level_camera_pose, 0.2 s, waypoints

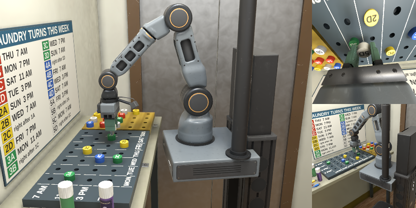R -182 444 1158, 0 100 1, -9 1 -100, 32. Base. Camera 540, 0 29 96, 100 2 0
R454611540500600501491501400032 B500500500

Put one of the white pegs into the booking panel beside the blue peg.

R450613521500600500491500400023
